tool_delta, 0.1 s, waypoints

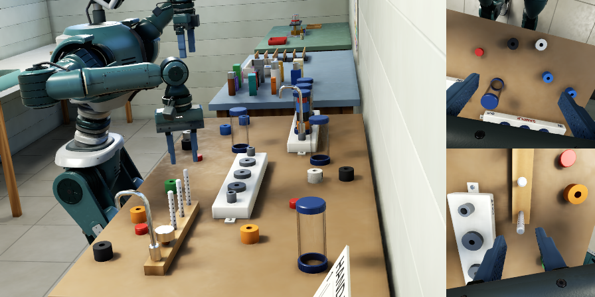R -128 443 1356, 1 100 0, -100 2 -8, 41. L -135 271 1917, 0 100 0, 18 0 98, 110. Base. Camera 588, -2 30 95, 100 8 0

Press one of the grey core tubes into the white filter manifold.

R501500532500500500491 B500500500
